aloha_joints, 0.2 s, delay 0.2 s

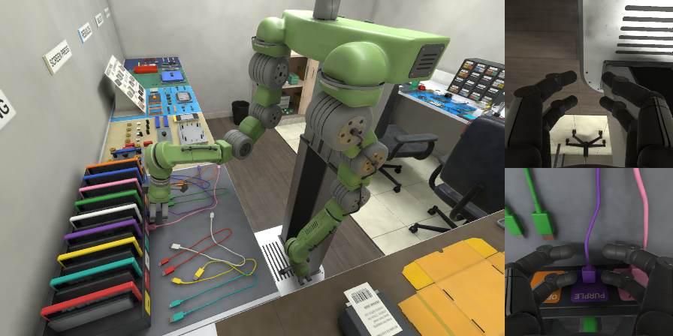R joints -23 0 47 66 37 -122 -25, 553 -26 844, 26 0 -97, 2 100 1, 30, tips 19 -23 131, 18 23 131, -18 23 131, -18 -23 131. L joints 0 -45 24 57 164 60 -106, 18 198 462, -27 0 -96, 0 -100 0, 30, tips 18 23 147, 18 -23 147, -18 -23 147, -18 23 147. Torso joints 674. Base. Camera 443 578 1495, -29 -72 -63, -94 35 4
[-0.001, -0.794, 0.427, 0.997, 2.860, 1.052, -1.850, 0.24, 0.018, 0.023, 0.147, 0.018, -0.023, 0.147, -0.018, -0.023, 0.147, -0.018, 0.023, 0.147, -0.396, -0.002, 0.816, 1.151, 0.640, -2.134, -0.445, 0.24, 0.019, -0.023, 0.131, 0.018, 0.023, 0.131, -0.018, 0.023, 0.131, -0.018, -0.023, 0.131, 0.674, 0.000, 0.000, 0.000]

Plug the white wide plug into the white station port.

[-0.001, -0.794, 0.427, 0.997, 2.860, 1.052, -1.850, 0.24, 0.018, 0.023, 0.146, 0.018, -0.023, 0.147, -0.018, -0.023, 0.147, -0.018, 0.023, 0.147, -0.398, -0.014, 0.849, 1.155, 0.665, -2.177, -0.419, 0.24, 0.018, -0.023, 0.131, 0.018, 0.023, 0.130, -0.018, 0.023, 0.131, -0.018, -0.023, 0.131, 0.674, 0.000, 0.000, 0.000]
